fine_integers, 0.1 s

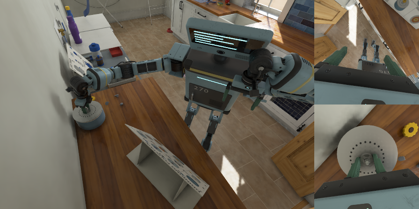R 529 -650 106, 6 -14 -99, -92 -39 0, 37. L 319 147 346, 0 0 -100, 0 -100 0, 110. Base. Camera 918 54 868, -60 -31 -73, -46 89 -1
52922,-65046,10562,25463,-16856,1857,3659,31949,14694,34550,31394,24,9,11000,0,0,0

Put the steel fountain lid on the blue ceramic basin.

52922,-65047,10062,25465,-16852,1856,46,31965,14699,34534,31394,25,3,11000,7,11,2
